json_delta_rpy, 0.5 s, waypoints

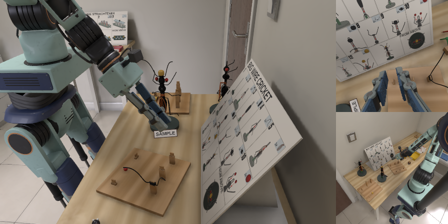R 437 -205 167, 61 -9 -79, -15 -99 0, 22. Base. Camera 532 -727 489, -12 86 -49, 99 12 -5

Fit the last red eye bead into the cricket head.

{"arm": {"position": {"x": -131.9, "y": -32.8, "z": -98.7}, "rotation": {"roll": -0.2, "pitch": -1.8, "yaw": 23.1}, "grip": 0.18}}
